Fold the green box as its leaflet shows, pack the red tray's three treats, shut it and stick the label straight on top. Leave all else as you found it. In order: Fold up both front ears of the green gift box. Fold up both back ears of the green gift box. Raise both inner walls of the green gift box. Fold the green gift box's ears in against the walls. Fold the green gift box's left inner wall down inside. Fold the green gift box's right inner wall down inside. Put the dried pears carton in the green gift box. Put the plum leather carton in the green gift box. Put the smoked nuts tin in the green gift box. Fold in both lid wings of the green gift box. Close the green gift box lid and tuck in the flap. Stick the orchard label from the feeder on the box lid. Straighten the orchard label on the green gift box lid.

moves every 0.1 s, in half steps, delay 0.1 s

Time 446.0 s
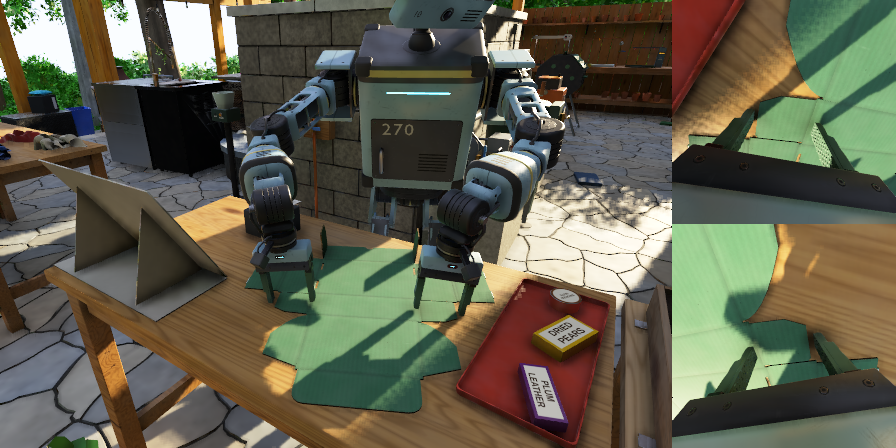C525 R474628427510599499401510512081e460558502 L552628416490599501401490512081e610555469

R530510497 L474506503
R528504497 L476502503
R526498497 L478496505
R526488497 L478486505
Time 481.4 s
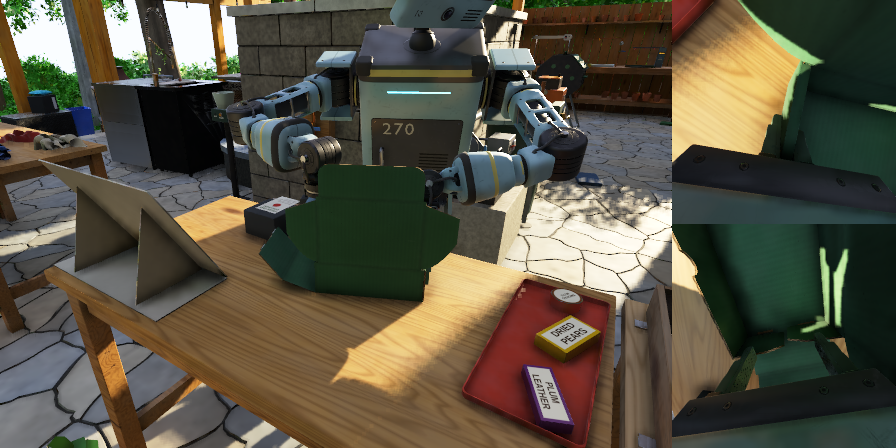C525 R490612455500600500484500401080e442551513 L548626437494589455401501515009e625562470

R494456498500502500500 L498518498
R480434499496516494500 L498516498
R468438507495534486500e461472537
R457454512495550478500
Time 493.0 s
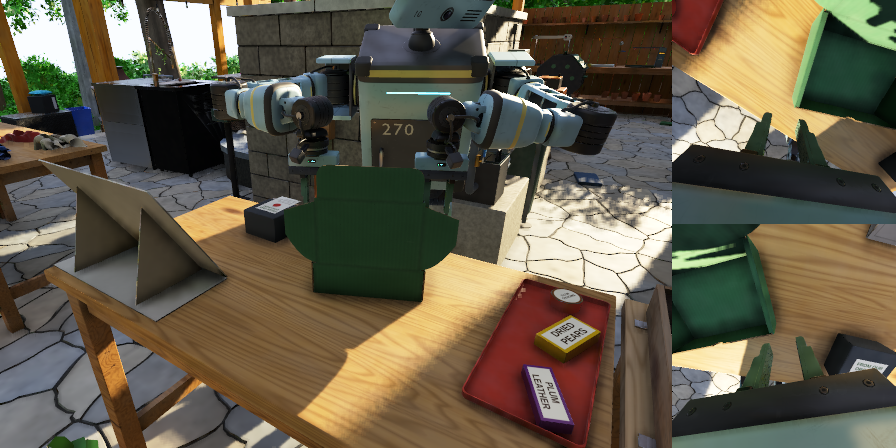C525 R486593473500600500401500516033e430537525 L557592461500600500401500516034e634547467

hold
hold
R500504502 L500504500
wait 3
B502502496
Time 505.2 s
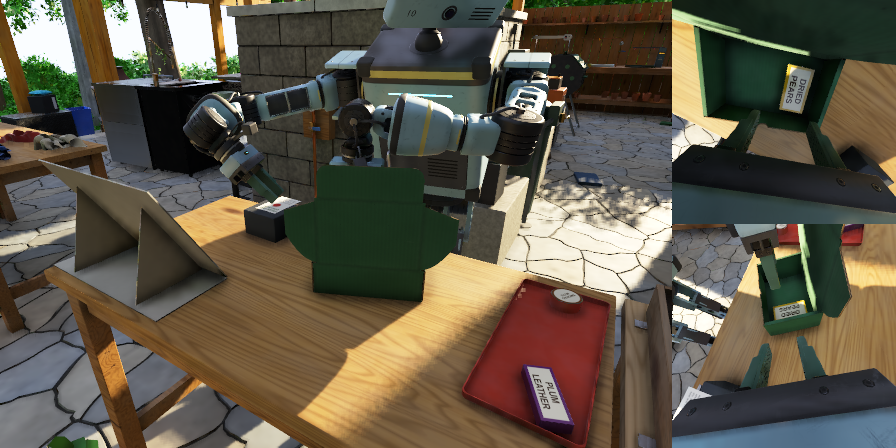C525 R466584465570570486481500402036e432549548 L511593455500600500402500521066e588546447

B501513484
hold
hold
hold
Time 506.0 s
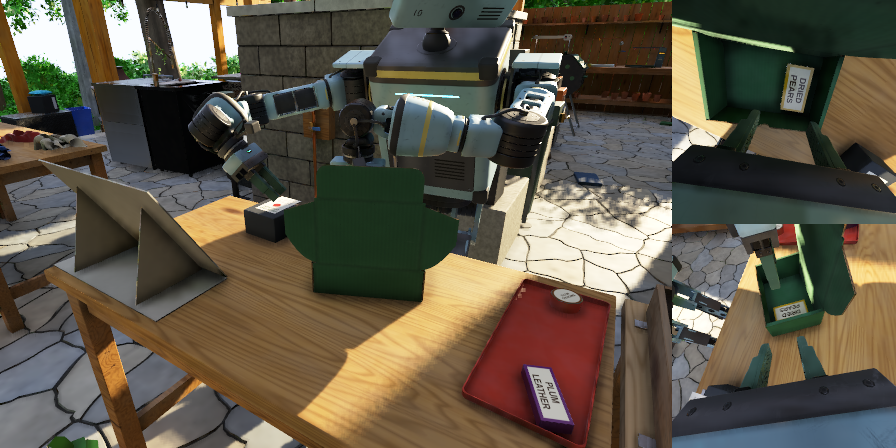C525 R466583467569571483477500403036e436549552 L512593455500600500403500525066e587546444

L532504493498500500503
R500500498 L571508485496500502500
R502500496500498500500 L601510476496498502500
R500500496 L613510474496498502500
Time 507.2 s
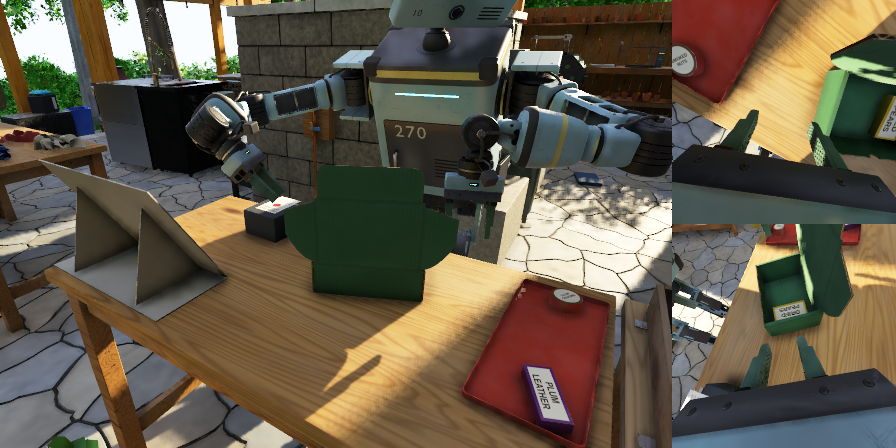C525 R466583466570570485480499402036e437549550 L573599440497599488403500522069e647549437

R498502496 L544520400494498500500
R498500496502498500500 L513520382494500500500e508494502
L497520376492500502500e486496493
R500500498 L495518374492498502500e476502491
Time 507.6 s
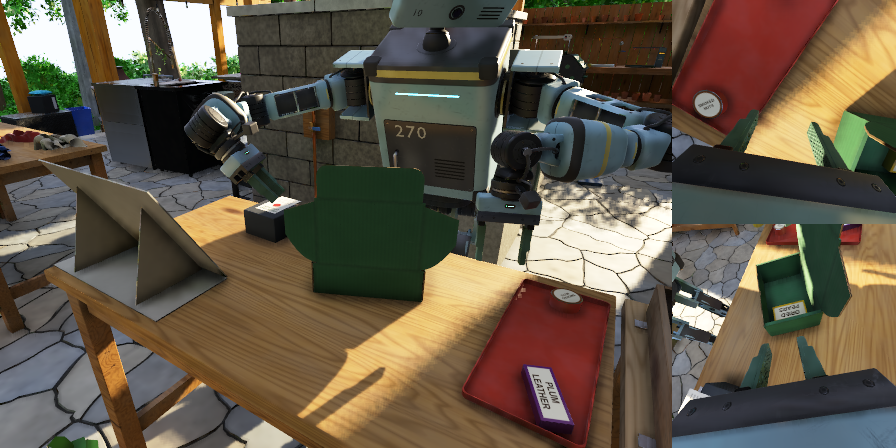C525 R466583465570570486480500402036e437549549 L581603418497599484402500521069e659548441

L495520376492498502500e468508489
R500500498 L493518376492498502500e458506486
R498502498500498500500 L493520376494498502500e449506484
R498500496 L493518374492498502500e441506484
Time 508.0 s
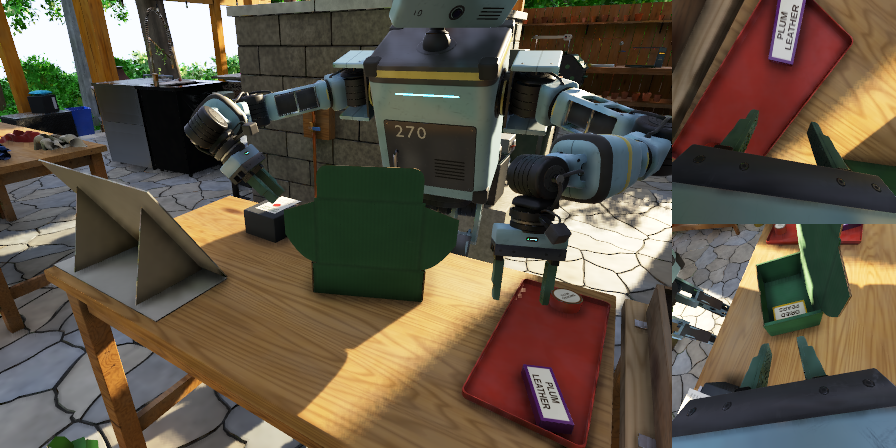C525 R466584465570571487481500402036e438549548 L581607391496598479402500520069e653549439

L493518380492500502500e433508485
L492516386492500502500e422506487
L492512406494498502500
R500502498500498500500 L493510428494498500500
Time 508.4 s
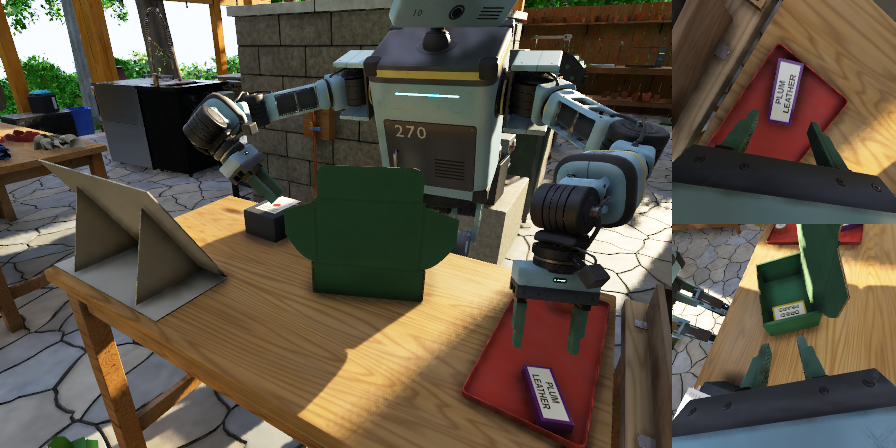C525 R466584464570571487481500402036e438549547 L581611366495597475402500519069e638551435

L494504458
hold
hold
hold
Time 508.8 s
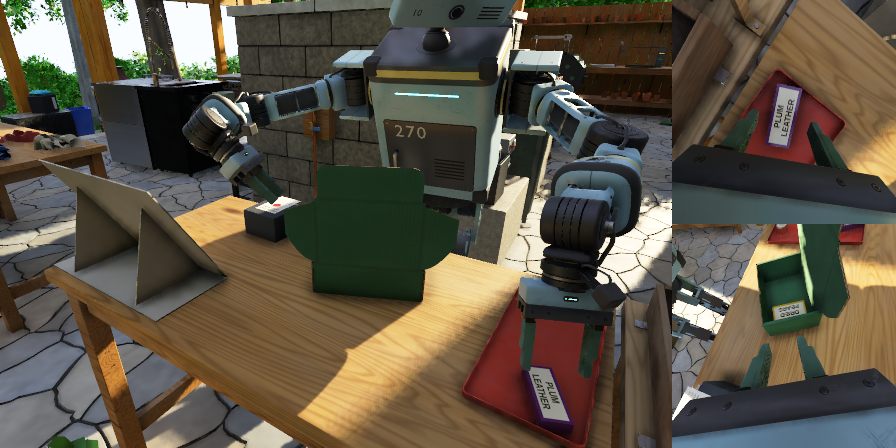C525 R466584464570571488482500402036e438549546 L580612358495596473402500519069e629551435

hold
R498500500
L498512500500500502496
L496536502
L496552502500500500496
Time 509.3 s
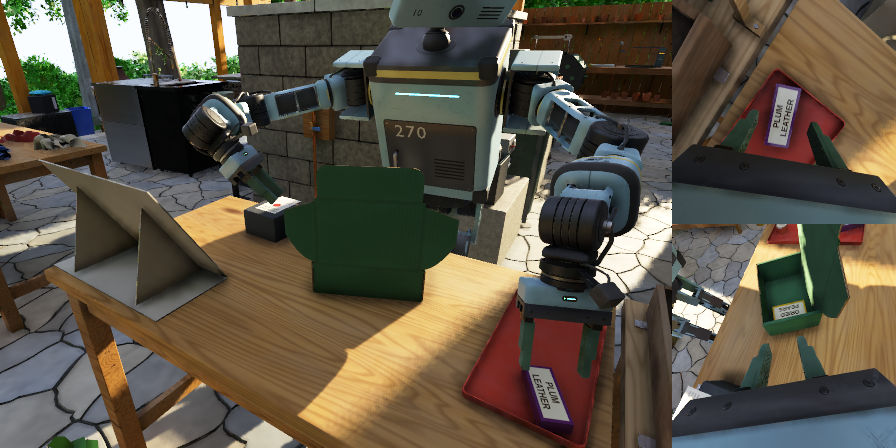C525 R465584464570571488482500402036e438549546 L580613359495596473402500519064e629552435

L496554500
L498546500500500500496
L500534502
L500520500500500500496
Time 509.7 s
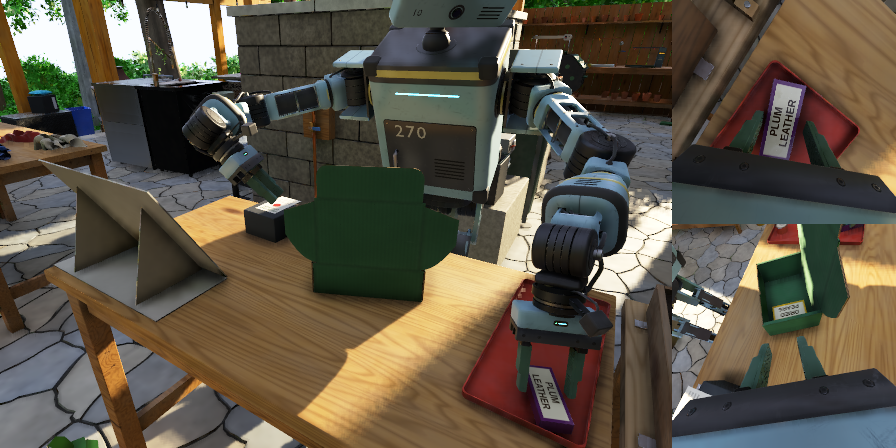C525 R465584464570571488482500402036e438549546 L579624359495596473402500519056e625557436

L500508500
L500502500500500500496
hold
L500500500500500500496
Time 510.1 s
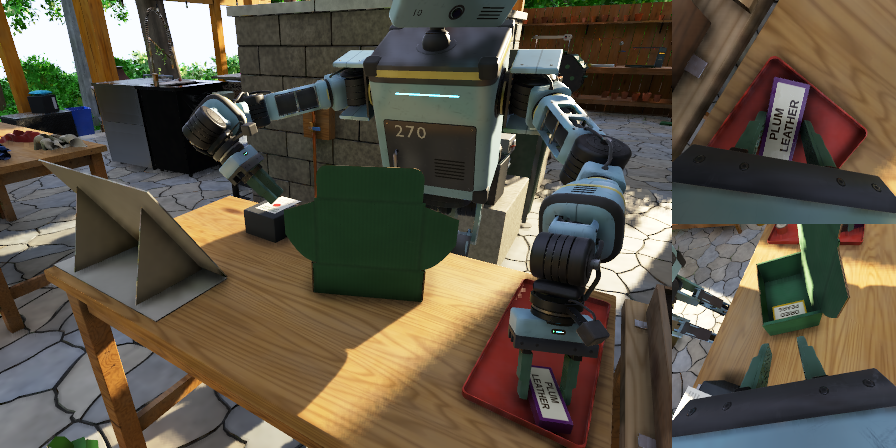C525 R465584464570571488482500402036e438549546 L579627359495596473402500519048e624558436

hold
L500500500500500500496
hold
hold
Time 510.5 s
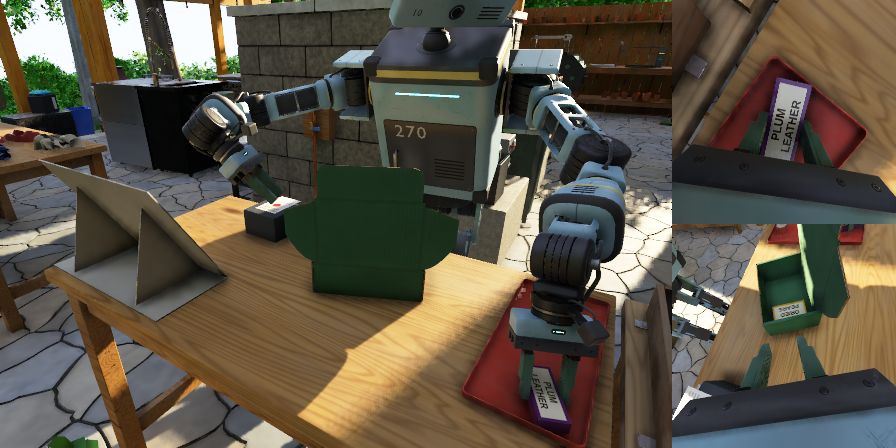C525 R465584464570571488482500402036e438549546 L579627359495596473402500519043e624558436

hold
L500468500500500500496
L500434504
L501410520e550456490
L502410544e566456495
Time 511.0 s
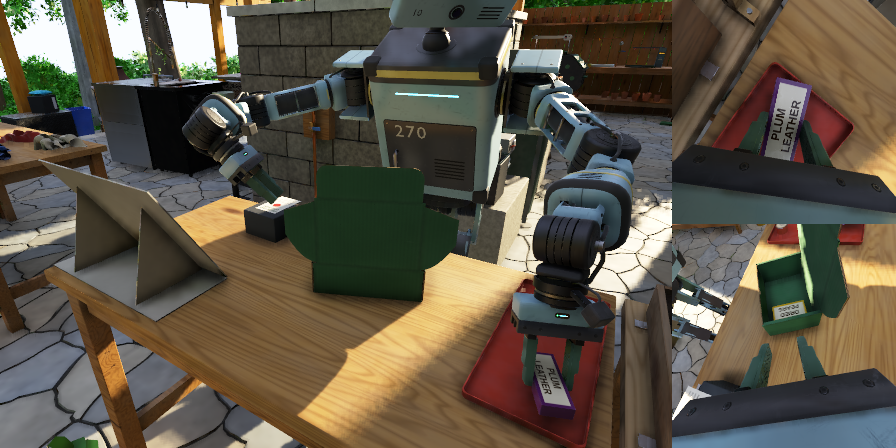C525 R465584464570571488482500402036e438549546 L579617360495596473402500519043e627555436

L503434570e576470501
L503464590e576486509
L506484606e572496513
L504482614e565494517
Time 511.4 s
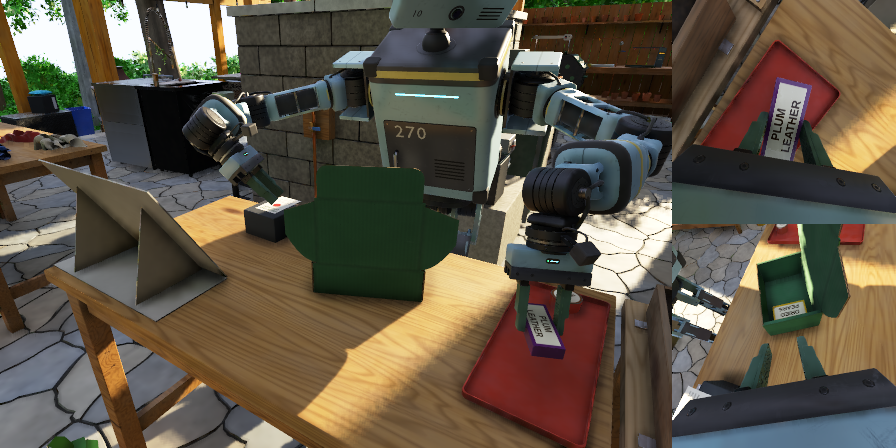C525 R465584464570570488482500402036e438549546 L580605375495596472402500519043e643549436

L503486620e555496516
L503486618e547496516
L505488620e540496514
L503486618e530496511
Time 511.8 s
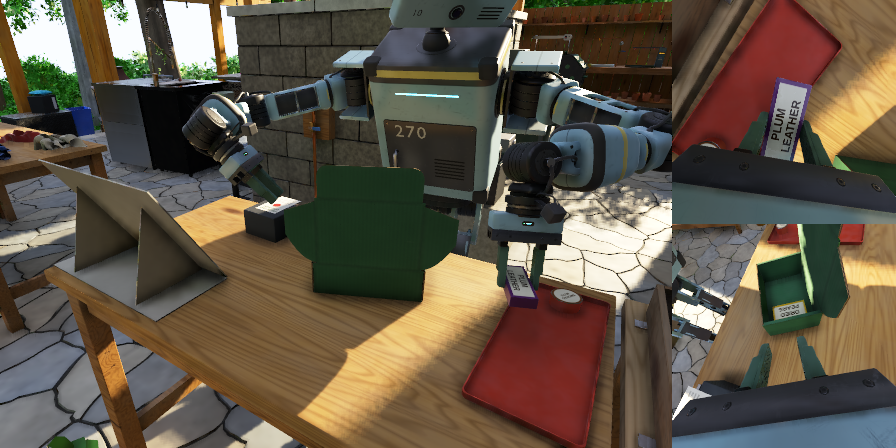C525 R465584464570570488482500402036e438549546 L581602401495596472402500519043e655548439

L503486618e522498509
L503486618e514500507
L490486614e490502496
L468488607502498500500e459508484
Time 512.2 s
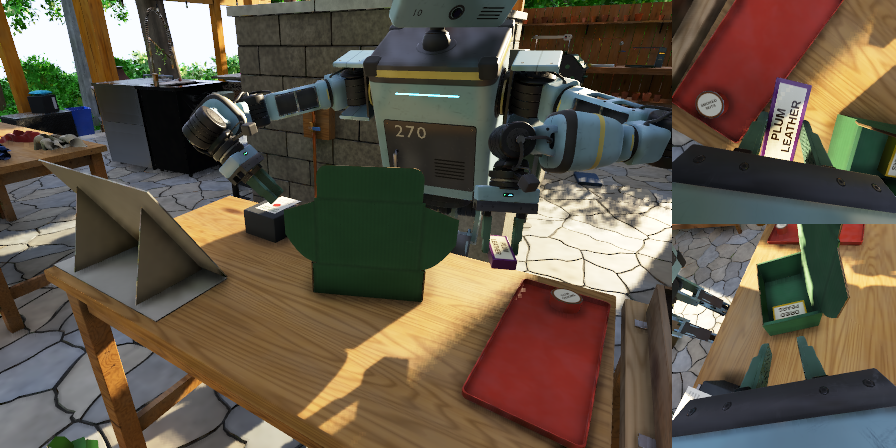C525 R465584464570571488482500402036e438549546 L581599426495596472402500519043e661547441

L435492582e419512473
L404496548e387514470
L387500528e373514473
L383500520e372510485
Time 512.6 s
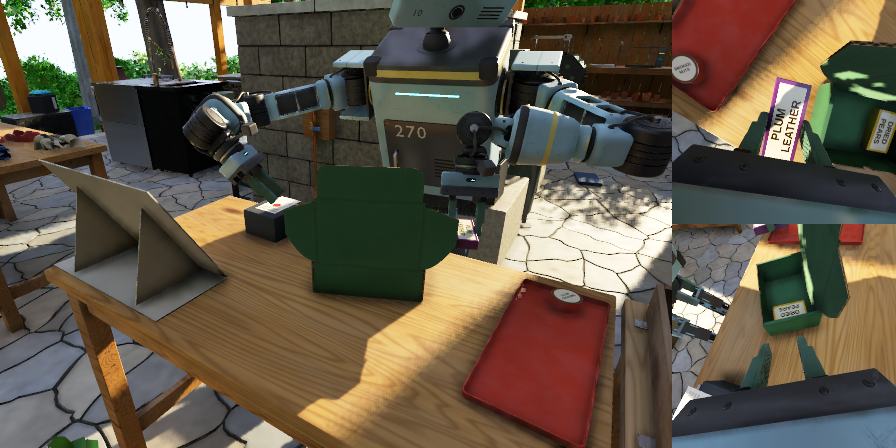C525 R465584464570571488482500402036e438549546 L565597441495596473402500518043e645549436

L383504518e378508495
L385508516e384508506
L409540515e411522513
L438576510e445538518
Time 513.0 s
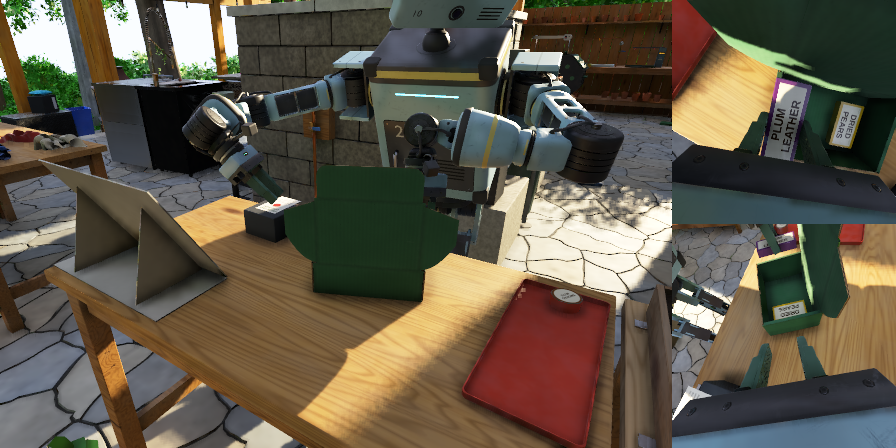C525 R465584464570571488482500402036e438549546 L540599444496596473402500518043e618551435

L470600503e475550517
L490604500e495550516
L500590500
L502564500
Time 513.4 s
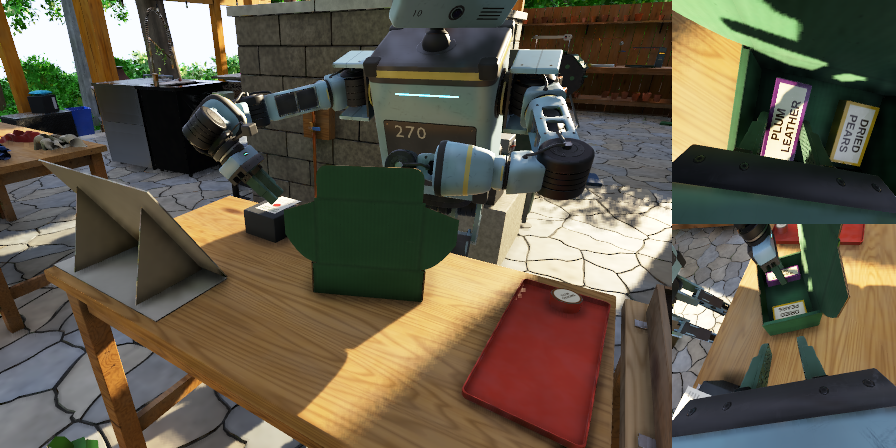C525 R465584464570571488482500402036e438549546 L534620445496596473402500518043e610561439

L502538500
L500514500500500500510
hold
hold
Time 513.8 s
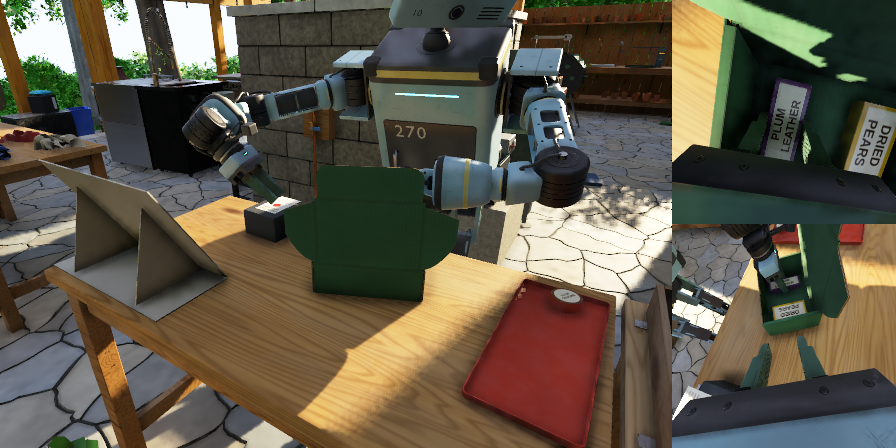C525 R465584464570571488482500402036e438549546 L534627445495596473402500518051e611565440

hold
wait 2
L502468498
L502434498
L500406498e499452484
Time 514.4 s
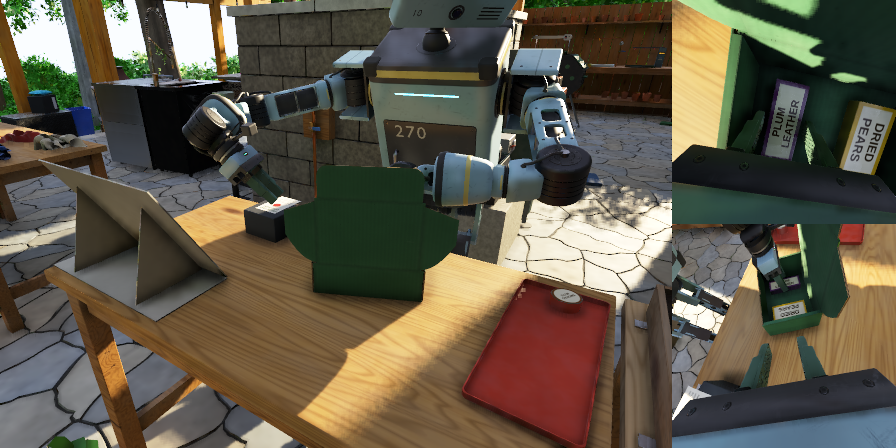C525 R465584464570571488482500402036e438549546 L534622444495596473402500518053e611564440

L508398498500502500527e503444482
L536406495502512498500
L568430493506522494500
L595462488506530492500
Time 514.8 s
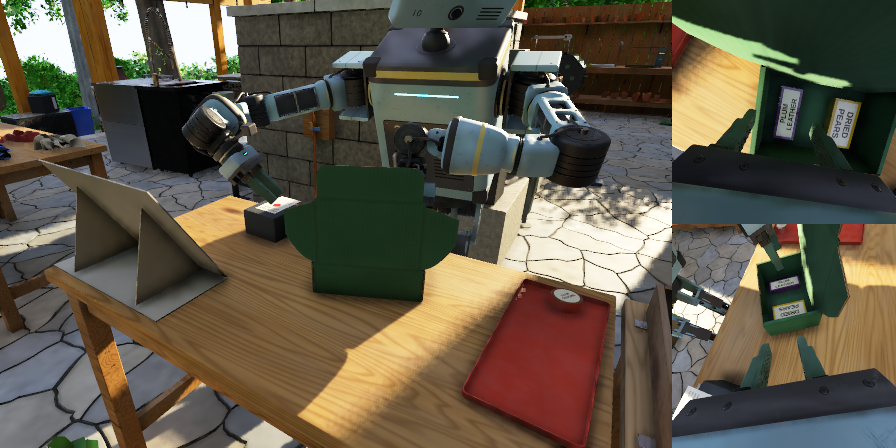C525 R465584464570570488482500402036e438549546 L539601444494596474403500524080e614554436

L611490486508536492500
L615504488508538492500e632486505
L615506488508538492500e627482517
L613508484508538492500e625486529
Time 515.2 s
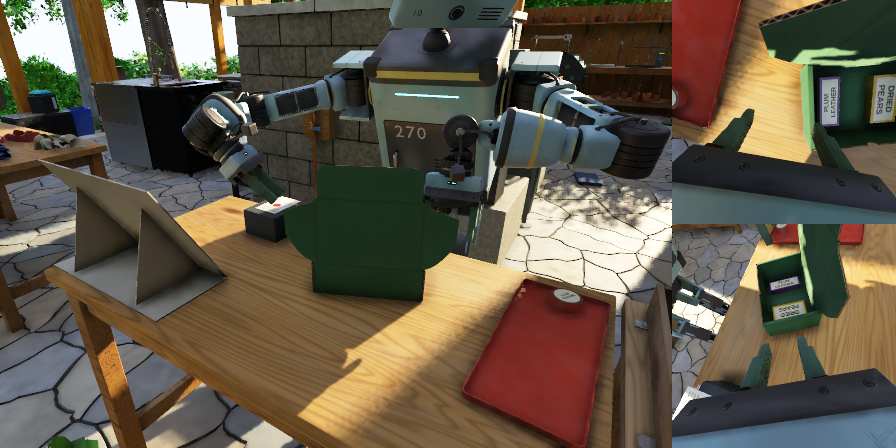C525 R465584464570570488482500402036e438549546 L563599442493598481413503549080e638550435

L613512478510538492500e621484539
L607520466510538492500
L602526456508540492500
L598530450508540492500
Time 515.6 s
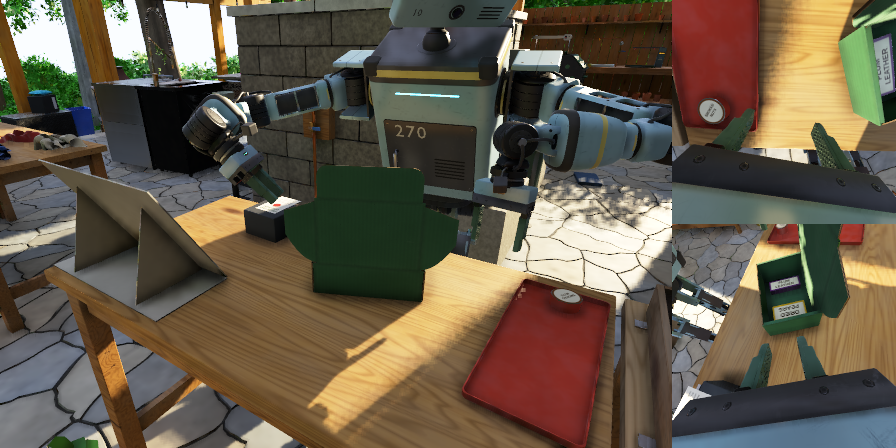C525 R465584464570571488482500402036e438549546 L587602436494599490431503572080e664546443

L596532446508538492500
L592534446506538492500
L586532447506536492500
L572526457506530494500
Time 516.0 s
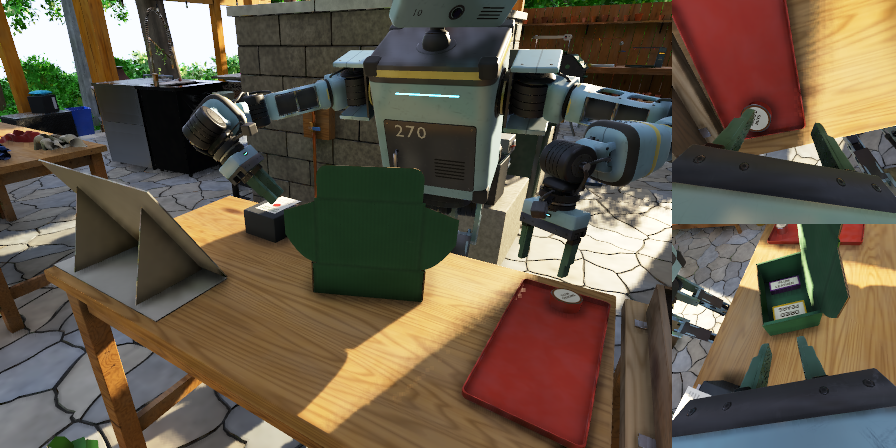C525 R465584464570571488482500402036e438549546 L608609424498600497454501589080e679544452

L551518468504522496500
L527510483
L508502494
hold
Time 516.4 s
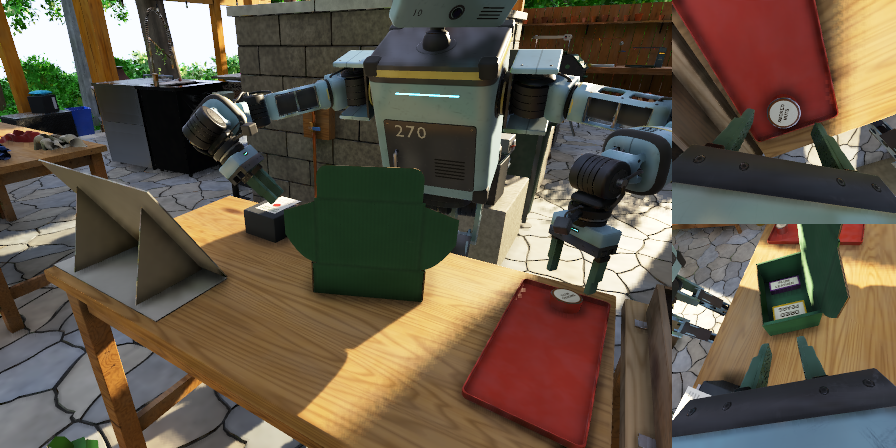C525 R465584464570571488482500402036e438549546 L617613419500600500466500594080e683544456

hold
L500526502500502500496
L500550502
L500558502500500500496e492510494
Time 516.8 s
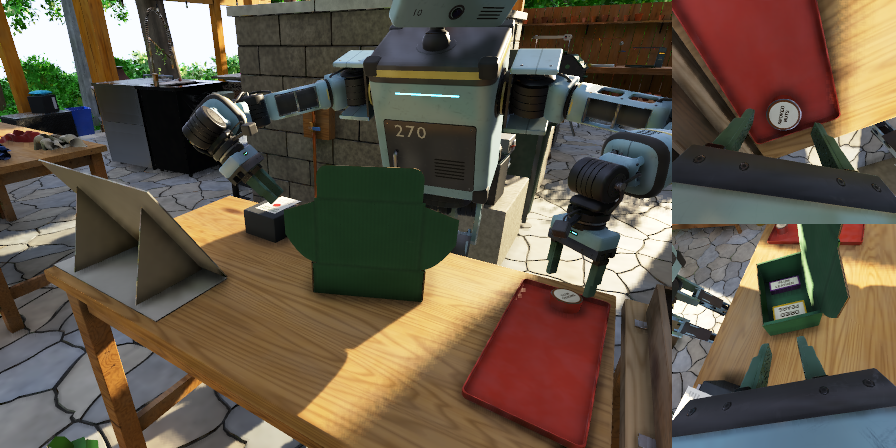C525 R465584464570571488482500402036e438549546 L617616419500600500467500594076e683545456

L500552502500498500496
L500538500
L500526500500500500496
L500514500
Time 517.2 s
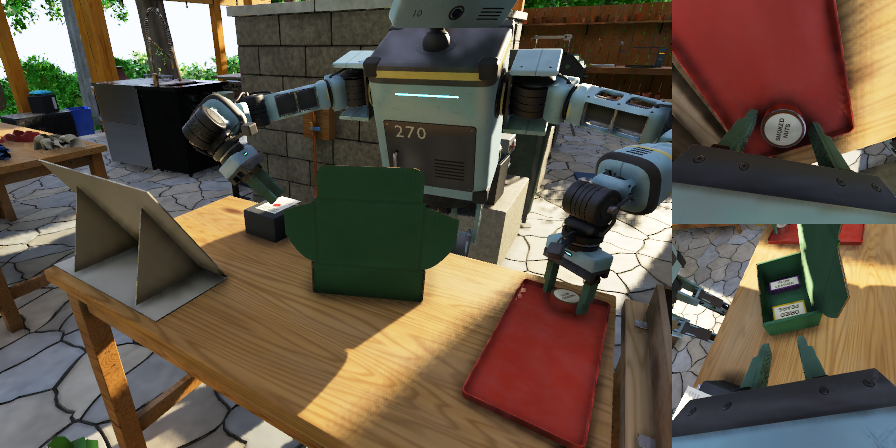C525 R465584464570571488482500402036e438549546 L617626419500600500466500594068e681547455

L500506500500500500496
L500500500
L500500500500500500496
hold
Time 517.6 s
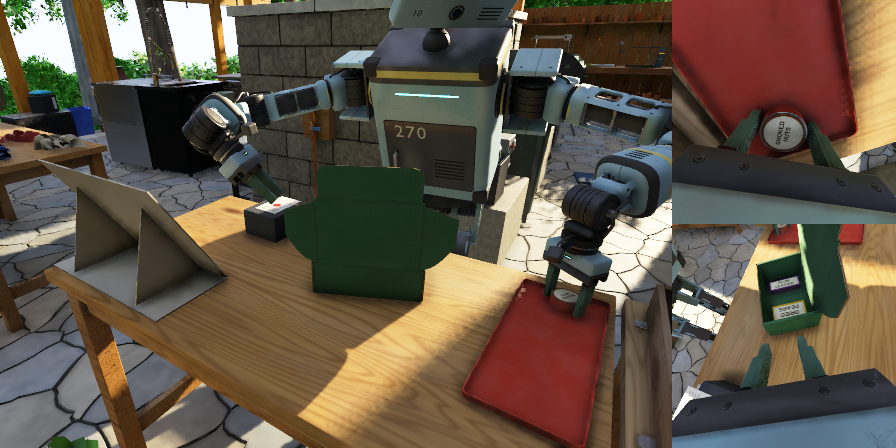C525 R465584464570571488482500402036e438549546 L617627419500600500466500594060e681548454

L500500500500500500496
hold
L500500500500500500496
hold
L500500500500500500496
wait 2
L500466500
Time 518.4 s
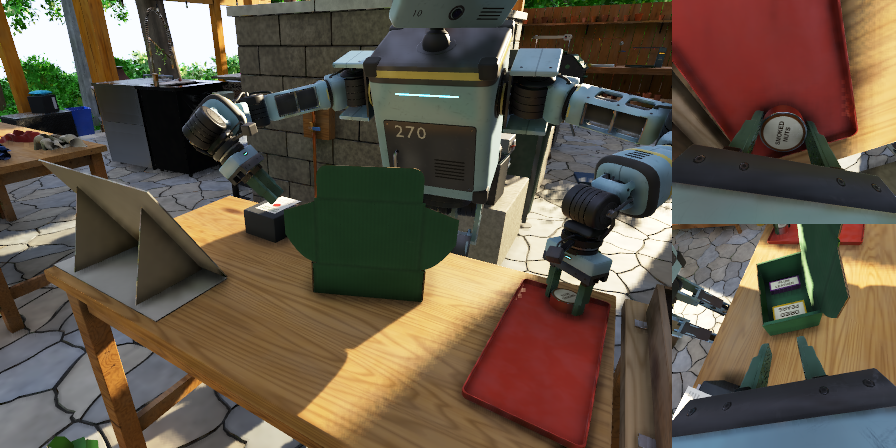C525 R465584464570571488482500402036e438549546 L617627419500600500466500594057e681548454

L498430502
L482406511500504500500
L461406525500508500500
L434426540500512500500
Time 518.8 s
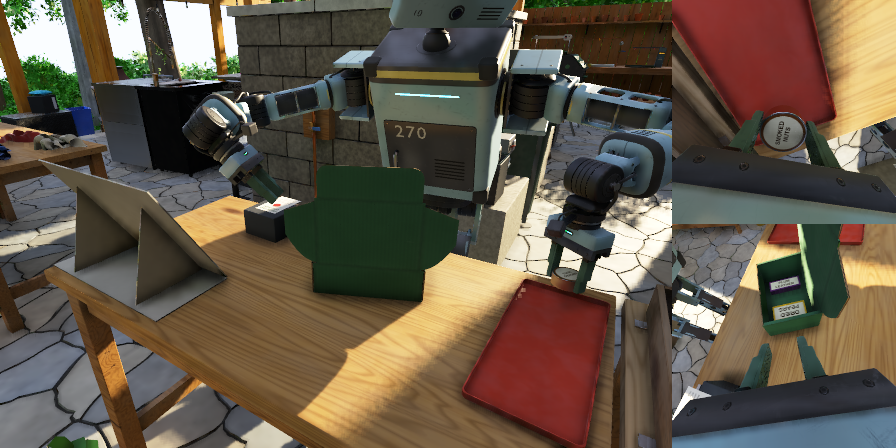C525 R465584464570571488482500402036e438549546 L615612421500600500468500595057e682545455

L412452553500516500500e450496460
L402466560500518498500
L400472562500518500500
L396478558502516500500
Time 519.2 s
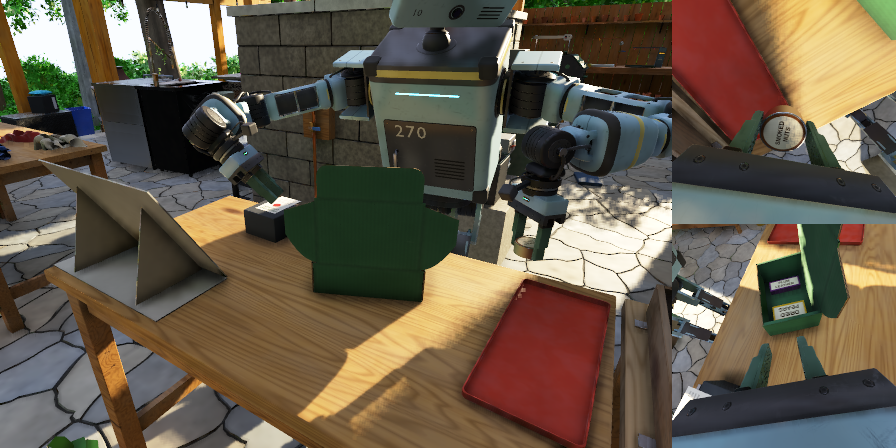C525 R465584464570571488482500402036e438549546 L595602432500600499479501598057e673543448

L392480550502516500500e398506452
L386486538500518500500e388502456
L383494528500518500500e381502463
L381498521500518502500
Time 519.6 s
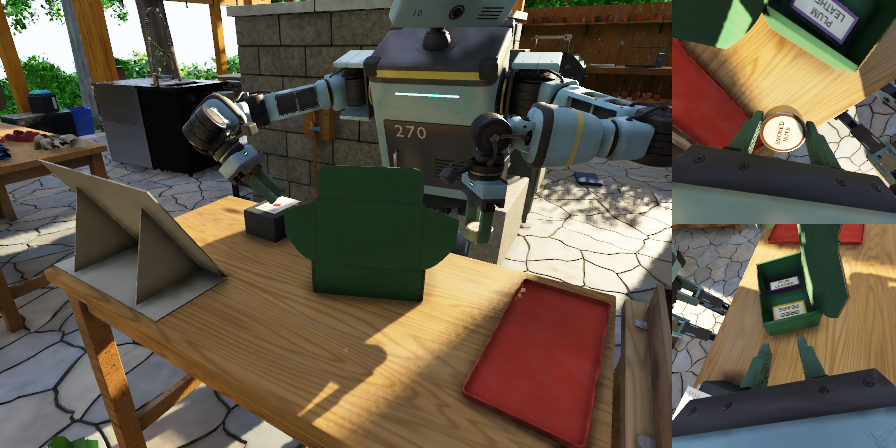C525 R465584464570571488482500402036e438549546 L571598442501600500492500600057e651545437

L381498519500518502500
L379500517500518502500
L379502517500518500500
L381504517498518500500
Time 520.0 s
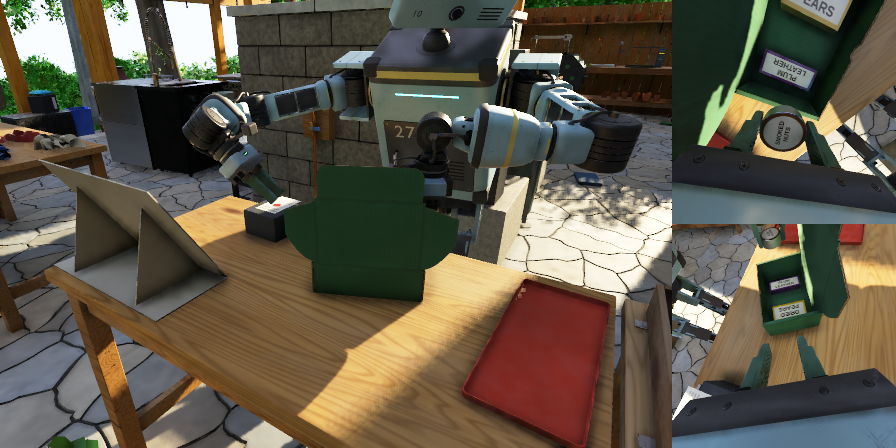C525 R465584464570571488482500402036e438549546 L545598446500600500505499600057e624546434

L385512518498518502500e391496522
L409546515500514502500
L438582510500508502500
L470606503
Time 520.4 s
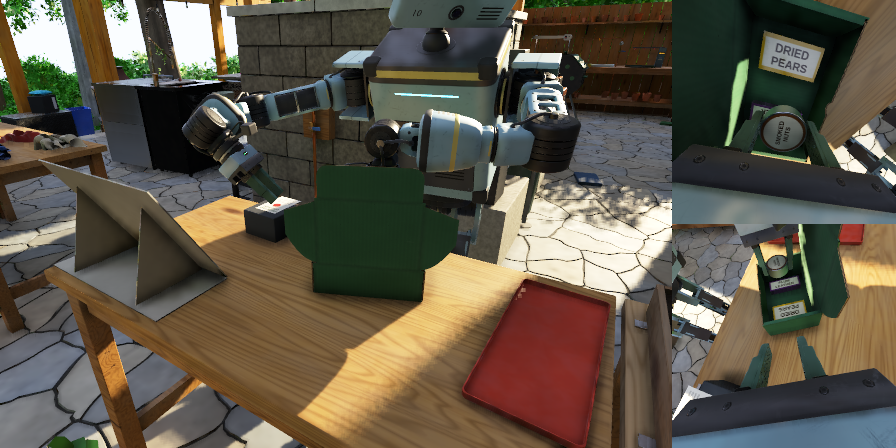C525 R465584464570571488482500402036e438549546 L523605450501600500517500599057e600547438

L492604500
L502586498
L502562500
L500532500
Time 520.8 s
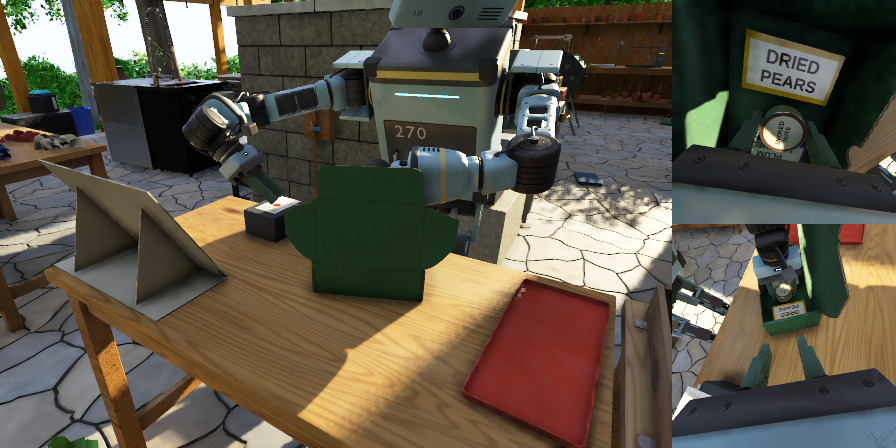C525 R465584464570571488482500402036e438549546 L521625450500600500517500598057e596559442

L502510500500500500510
L502500498500500500509
hold
L500500500
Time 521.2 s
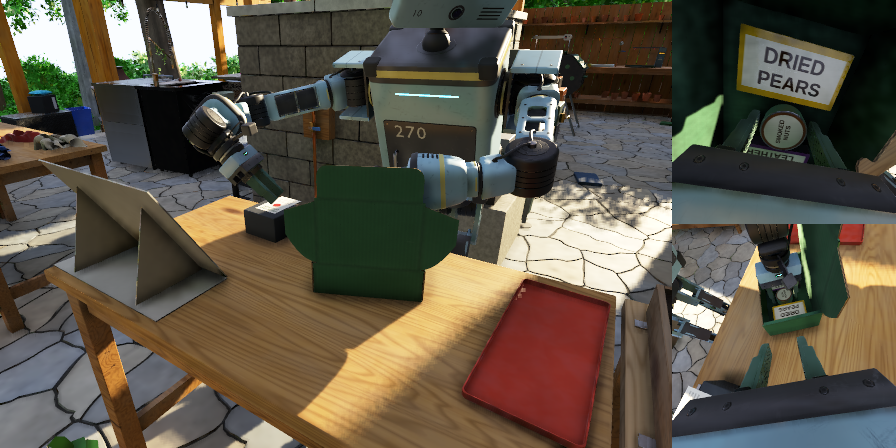C525 R465584464570571488482500402036e438549546 L521627450500600500517500598066e596561443

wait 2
L500468500e500478492
L500434500e502460488
L500408498e505452486
L506396498500500500470e509450484
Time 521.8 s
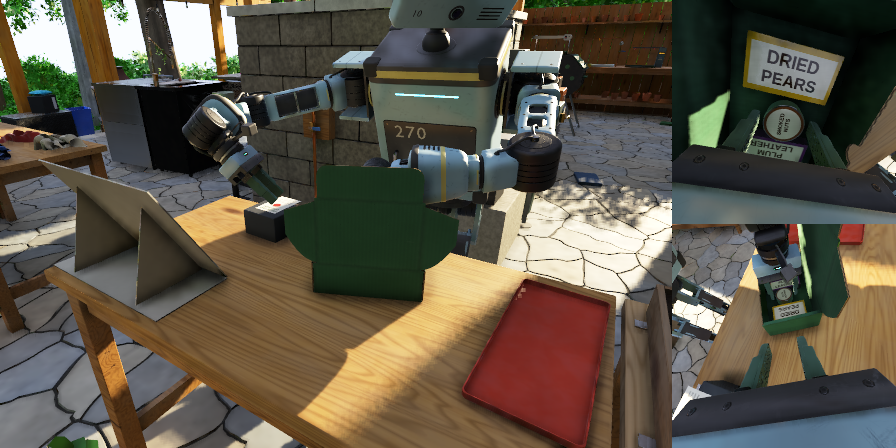C525 R465584464570571488482500402036e438549546 L521620450500600500517500598066e597557442

L526398495502500504500e535452477
L550410492504500510500
L578436489503500516500
L599462486505500520500
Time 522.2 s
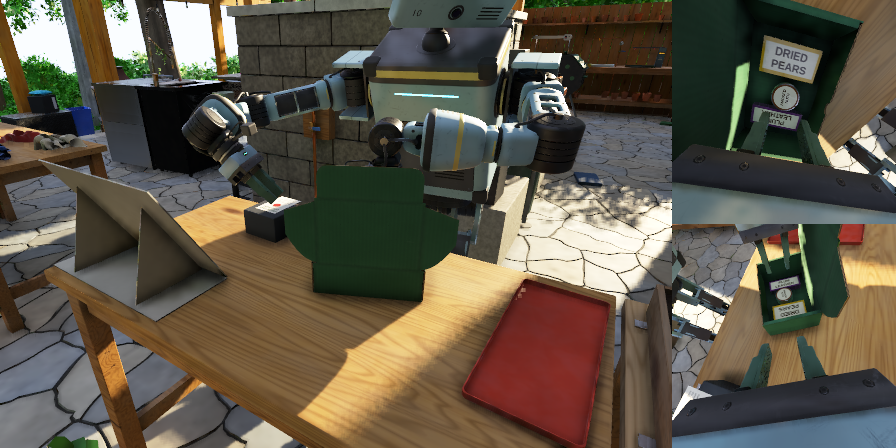C525 R465584464570570487482500402036e438549546 L526599449496600501517500598036e605547437

L607474484507500520500
R500498496500500502500 L607476484505500520500
R501494478500500504500 L605476486505500522500e649496518
R504488458502500506500 L601474482505500522500e647488530
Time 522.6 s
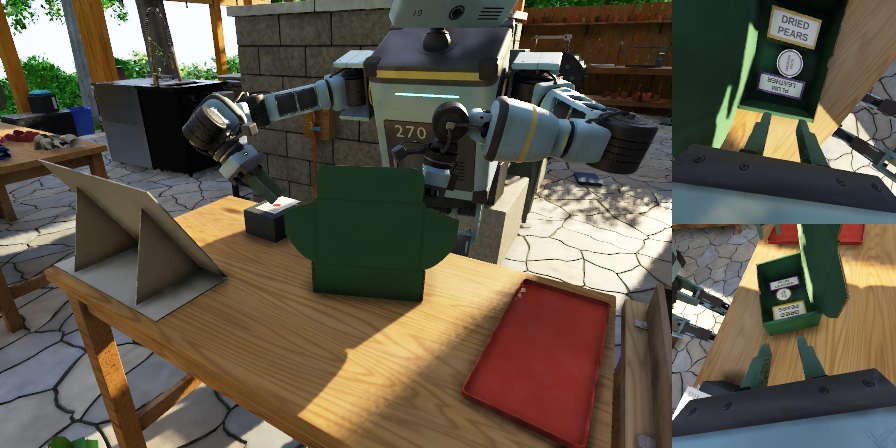C525 R465584464569571487482500402036e438549546 L548591446480598504517500598036e635547434

R506482436504500508500 L583466463507500524500
R505480424504500510500 L558460442509500526500
R509484416504500512500 L509452422507500526500
R517498419504500512500 L465458415505500524500
